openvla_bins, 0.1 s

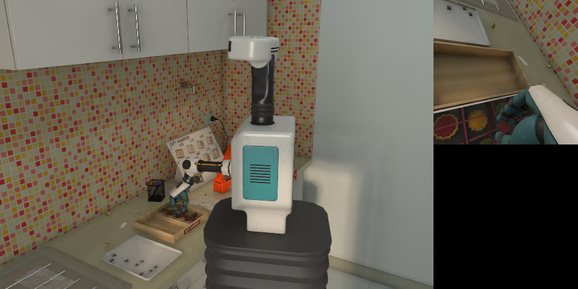R -172 310 1780, 10 96 25, -98 15 -16, 10, tips 15 32 124, 24 58 126, 6 57 124, -10 43 56, -22 42 51. Base. Camera 860, -2 -96 -29

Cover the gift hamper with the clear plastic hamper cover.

128 128 128 128 128 128 26 127 119 130 129 133 130 128 131 130 128 128 128 128 128 128 128 128 128
